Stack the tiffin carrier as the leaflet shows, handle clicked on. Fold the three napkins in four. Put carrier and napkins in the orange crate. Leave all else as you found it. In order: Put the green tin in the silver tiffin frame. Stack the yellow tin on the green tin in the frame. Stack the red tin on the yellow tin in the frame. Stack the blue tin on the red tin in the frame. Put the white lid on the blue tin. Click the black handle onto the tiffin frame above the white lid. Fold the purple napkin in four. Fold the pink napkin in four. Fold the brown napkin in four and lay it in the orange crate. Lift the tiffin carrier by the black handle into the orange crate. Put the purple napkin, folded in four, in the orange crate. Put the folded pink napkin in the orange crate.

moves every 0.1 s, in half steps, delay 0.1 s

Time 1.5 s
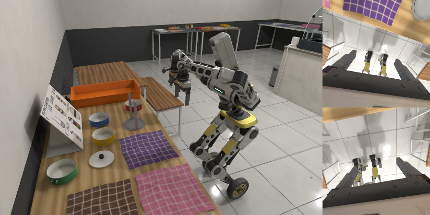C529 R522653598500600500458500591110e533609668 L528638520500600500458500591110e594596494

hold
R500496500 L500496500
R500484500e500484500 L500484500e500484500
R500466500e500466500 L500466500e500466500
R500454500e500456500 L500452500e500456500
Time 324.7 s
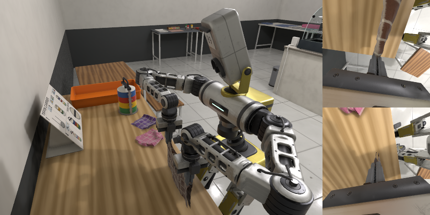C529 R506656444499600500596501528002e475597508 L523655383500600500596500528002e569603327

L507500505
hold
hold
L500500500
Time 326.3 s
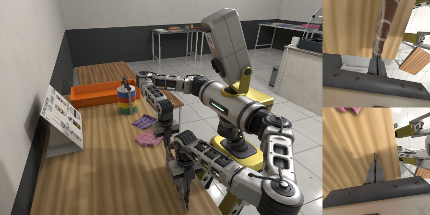C529 R504663443507600502596493527002e474603510 L521662383508600502596492527002e565607329

R470534492504500486500 L470532492504500486500
R470532492504500486500 L470532492504500486500
R470532492504500486500 L470532492504500486500
R469532490504500486500 L469532490504500486500
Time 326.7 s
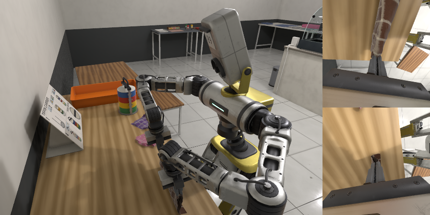C529 R497670441517598505595482527002e474608509 L514669382518598505595482527002e559611332

R467532491504500486500 L469532490504500486500e466512525
R468530493504500486500 L469532490504500486500e467508524
R470530492504500486500e497516479 L470530492504500486500e466516529
R472528491504500484500 L470528492504500484500e465522532
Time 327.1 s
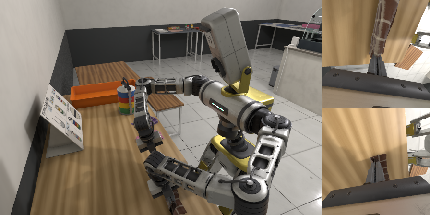C529 R492676440526596507593473526002e474612507 L508675380527596508592472526002e552614337

R470526492504500484500 L471526494504500484500e464516534
R471526494504500484500 L473526493504500484500
R473526493504500484500 L473526493504500484500
R474524492504500484500 L472526491504500484500
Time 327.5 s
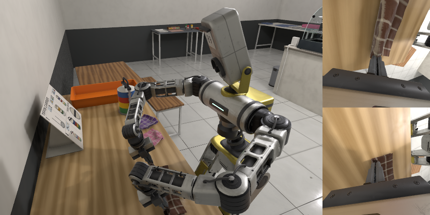C529 R485683438539592511588460525002e474616501 L501682378540591511588459525002e545618344

R474522492504500484500 L474522492504500484500
R474518492504500484500 L474518492503500485500
R478514494504500486500 L477516492502500487500
R482512497503500489500 L481512495503500489500
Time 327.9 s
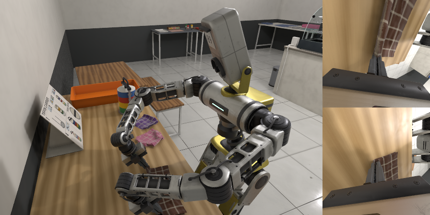C529 R480687436549586514583449524002e475620494 L496686376549586514582449523002e536622355

R487508498502500492500 L486508496502500492500
R492506498503500494500 L492504498501500495500
L496502498
hold
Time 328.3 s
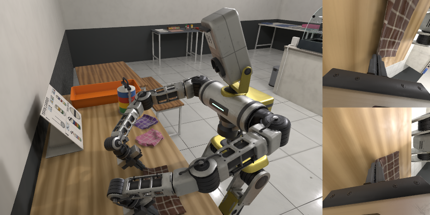C529 R476689435556581516578442522002e476623489 L493689376556581516578441522002e531624365

hold
hold
R500498500500500500508 L503500501500500500508
R503496501500500500522 L505496501500500500522
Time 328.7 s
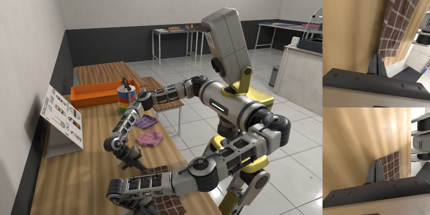C529 R476689435556581516578442522007e476623488 L493689375556581516578441522002e531624365

R508494502 L508494502
R511490503498500501500 L508490502
R500486500496500509500 L500486500498500508500
R485482495495500519500 L486482496495500519500
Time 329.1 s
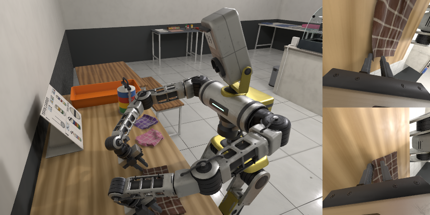C529 R477688436555582515579443523024e475622490 L494687376556581516578442522024e532624362

R475476493494500526500 L475478493493500527500
R473476493493500527500 L473476493493500527500
R481484495494500517500 L481482495494500517500
hold
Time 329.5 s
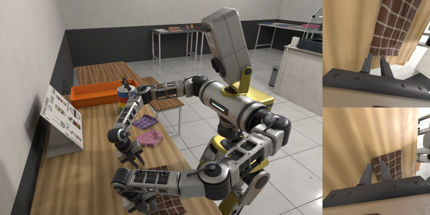C529 R473683434540591511588459525024e474617494 L489683374540591511587458525024e536619354

hold
hold
R498498501500504504500 L503500498499496503500
R496498500500508507504 L508498498499492505504
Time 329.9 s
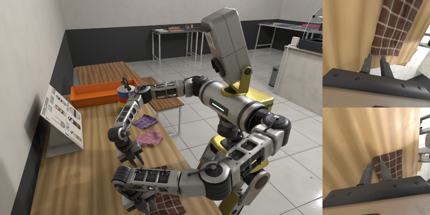C529 R472683434539592511588460525024e474616495 L489682374539591511588459525024e536618353

R493496500501512509500 L514496496496486509500e524488465
R492494498500516512500 L517494497493482511500
R490492499499518514500 L519494496493480511500
R488492500500518516505 L519494496493480511505
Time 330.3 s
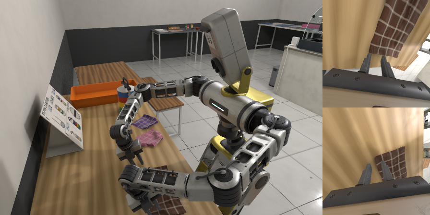C529 R471682434533594508592466518028e474615497 L491682374533594511587466535028e541616347

R488494500501518513500 L519494496493480511500
R490494499501518513500 L519494496493480511500
R491494501499518514500 L517494497493480511500
R488492500499518514505 L517492497492480514505
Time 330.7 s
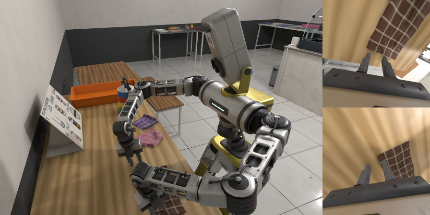C529 R468680434523597504597477503033e474612500 L496680373522597509583477551033e548615340

R488492500499518514500 L519492496493480511500
R488492500501518513500 L518494494493482511500
R488492500501518513500 L518494494493482511500
R489494502499518514505 L519494496493480511505
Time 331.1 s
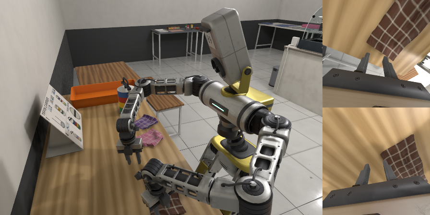C529 R466679434513599501599487490038e474610503 L500679372512599506576487563038e555613335

R491494501499518514500e501486509 L519494493493480511500
R489492502499518514500e499482503 L518494494493482511500
R491492501500514512500e499486498 L514494496494484510500
R494496501501510509500e500496500 L511496498495488507500e514494492
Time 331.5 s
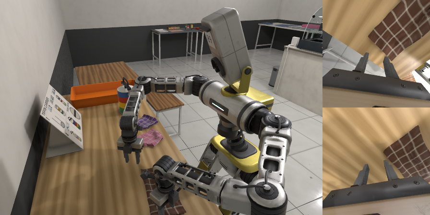C529 R464677434502600499597498477043e474607504 L504677371503600502567497574043e561612331

Le505492497
L502500499
hold
hold
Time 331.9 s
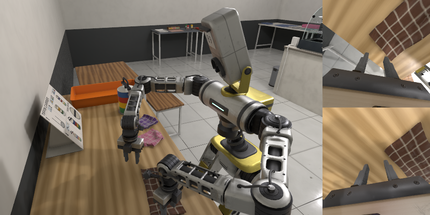C529 R463677434499600499597501474043e474607504 L504677371500600500564500577043e563611330

R501500497500504500500 L504500502500496500500
R504500495500508500500 L506500506500494500500
R506502494500512500500 L509500511500490500500
R507502492500514500500 L511502515500486500500
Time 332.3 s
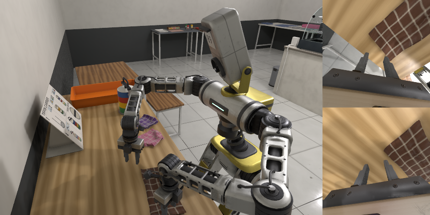C529 R464677433499600500596501470043e474607504 L505677371500600500562500578043e563611330

R509502488500520500500 L514502517500482500500
R511500487500524500500 L515502519500480500500
R511500487500524500500 L516502520500480500500
R512502489500524500500 L517502522500478500500
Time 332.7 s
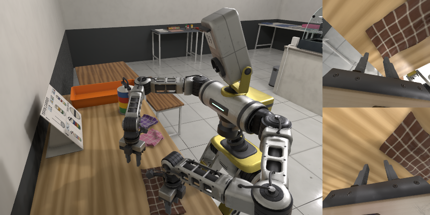C529 R465677431499600500591501458043e473607502 L508677375500600500553500585043e563612330

R512502489500524500500 L517502522500478500500
R513502486500524500500 L517502522500478500503
R513502486500524500500 L516502520500478500500
R511502487500526500503 L517502522500478500500
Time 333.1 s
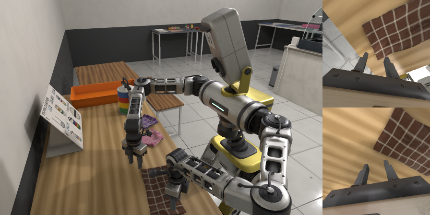C529 R468677428499600500581501441043e473608499 L512678380500600500536500593046e563613330

R511502487499526498500 L517502522500478500500e493498504
R511502487499524498500 L517502522502478499500
R512502489500524500500 L516500520502478499500
R511502487500524500500 L516502520500478500500
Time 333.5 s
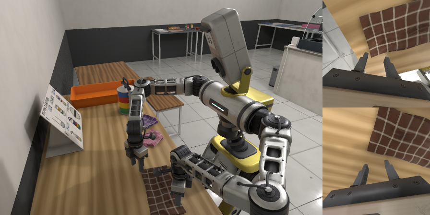C529 R471678426500600500568500427046e473608497 L516678385500600500520500598046e562613330

R513502486500524500500 L516504523500480500500
R513502486500524500500 L512506525500480500500
R513504483500524500500 L506508531500478500500
R516508477500524500500 L500510537499478503500
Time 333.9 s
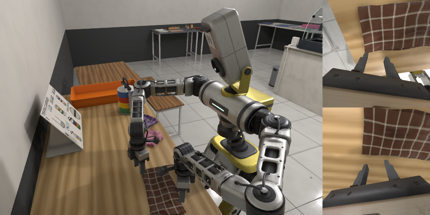C529 R473678423500600500554500416046e473609494 L518679390500600500505500600046e561614331

R520514467501524497500 L491514544499480505500
R524518458501524495500 L487518549500480507500
R529524451502522492500 L481522550500480507500
R532526447502522492500e512514440 L478522550500482507500
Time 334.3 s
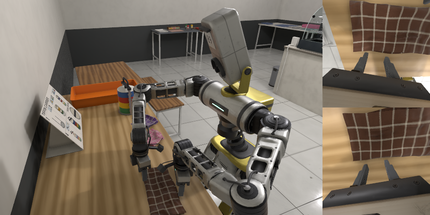C529 R478682415503600501538500408046e474611487 L516682399496600499489501599046e554618336

R527522452501518495500 L480518546500486504500
R524518461501514497500 L485514539500488504500e470510529
R518516471501510497500 L488512528500490504500
R511510480501508497500 L490508519499494503500
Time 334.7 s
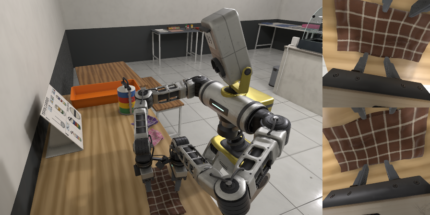C529 R484686406507600502526500404046e477614476 L513686408493600498479500598046e546622343

R506504490
L499502503501498502500
L500500500
L500500500500500500500
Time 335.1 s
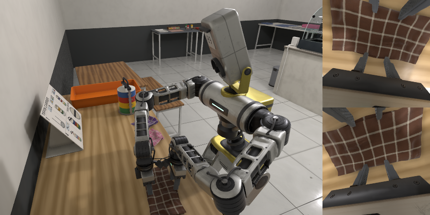C529 R485687404508600502524500403046e478616473 L512687410492600498476500597046e544623346

R500502500
R499512498 L497512499
R497522499 L497522499
R497526499 L500526500
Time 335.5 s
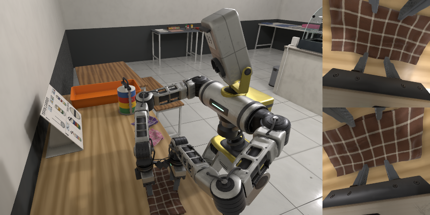C529 R485688404508600502524500403046e478616473 L512688410492600498476500597046e544623346

R500522500 L500522500
R500514500 L500516500
R500510500 L500510500
hold
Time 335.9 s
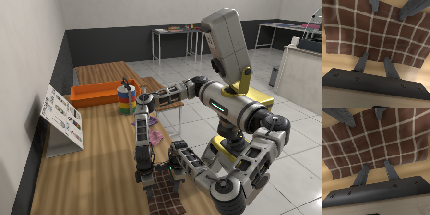C529 R485693404508600502524500403046e478618472 L511692410492600498476500597046e545626346

hold
R500504500499500498490 L500504500500500500490
hold
hold
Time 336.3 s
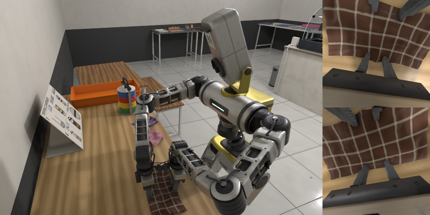C529 R485693404508600501524500403046e478619472 L511692410491600498477500597036e545626346

hold
hold
hold
hold
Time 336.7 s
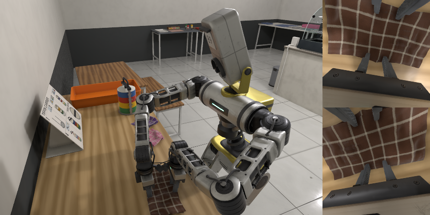C529 R485693404508600502524500403036e478619472 L511692410491600498477500597036e545626346

hold
R500504500500500500490 L502504499499500498490
L502504499499500498490
hold
hold
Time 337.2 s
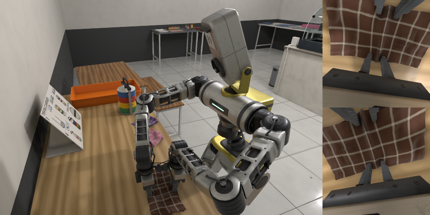C529 R485693404507600502524500403026e478619472 L511692410491600498477500597026e544626346

R500504500500500500491 L500504500500500500492
hold
hold
hold
R500504500499500498491 L502504499502500499491
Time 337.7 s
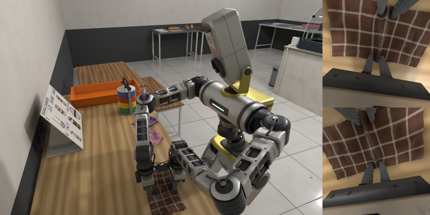C529 R485693404507600502524500403018e478619472 L511692410491600498477500597018e545626346

hold
hold
hold
R498504501502502499495 L502504499499500498495
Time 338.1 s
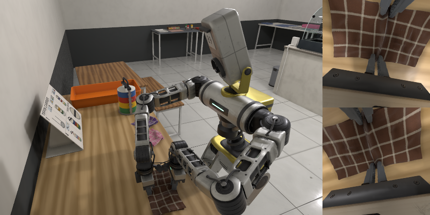C529 R485693403508600501524499403008e478619472 L511692410491600498477500597009e545626346

hold
R498504501500500500500
hold
hold
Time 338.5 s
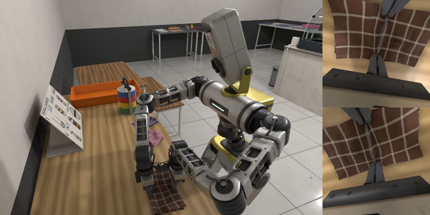C529 R485693404508600502524500403002e478619472 L511692410491600498477500597003e545626346

L502504499500500500490
hold
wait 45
R498500501 L502500499
R500496500 L502494499
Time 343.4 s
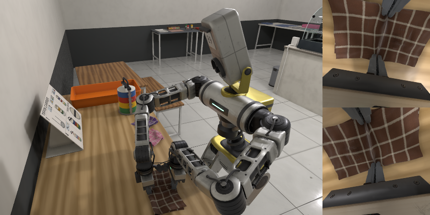C529 R485693404508600502524500403002e478619472 L511692410491600498477500597003e545626346

R500486500 L500486500
R500478500 L500480500
R498478501 L500478500
R500480500 L500478500
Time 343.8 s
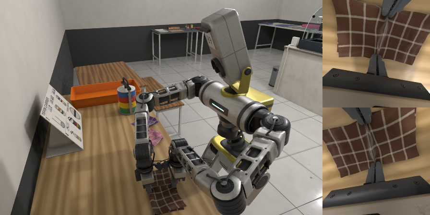C529 R485689404508600502524500403002e478617473 L511689410491600498477500597003e545625346

R500482500 L500482500
R500486500 L500488500
hold
L500498500
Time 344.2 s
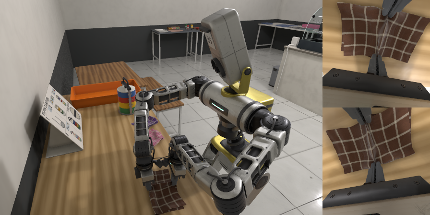C529 R485686404508600502524500403002e478615473 L511686410491600498477500597003e544623345

hold
hold
R500492500 L500492500
R500482500 L500484500
R498472501500502500500 L499472498
